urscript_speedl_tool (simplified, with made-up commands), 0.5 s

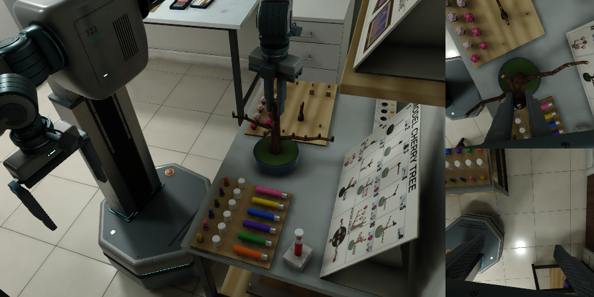R -373 581 464, 0 100 0, -56 0 -83, 128. L 74 652 790, 0 100 0, 81 0 -58, 21. Camera 868, -8 71 70, 99 11 0

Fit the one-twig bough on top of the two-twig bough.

right: speedl(in_tool([0.001, 0.000, 0.000, 0.00, 0.00, 0.00]), a=5)
right: rq_move(0)
left: speedl(in_tool([0.000, 0.001, 0.001, 0.00, 0.00, 0.00]), a=5)
left: rq_move(183)
